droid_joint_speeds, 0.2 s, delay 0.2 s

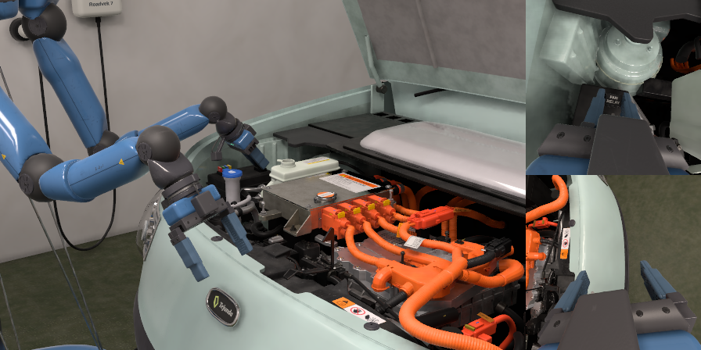R joints 21 41 74 0 -80 13, 730 -464 920, 53 -20 -82, -52 -84 -13, 94. L joints 10 15 100 -22 -82 32, 608 390 843, 45 46 -77, 71 -70 0, 32. Torso joints 589. Camera 1047 -1570 1425, -20 93 -30, 98 21 -3

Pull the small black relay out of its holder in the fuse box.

[0.00, 0.00, 0.00, 0.00, 0.00, 0.00, 0.00, 0.00, 0.00, 0.00, 0.00, 0.00, 0.00, 0.60, 0.000]
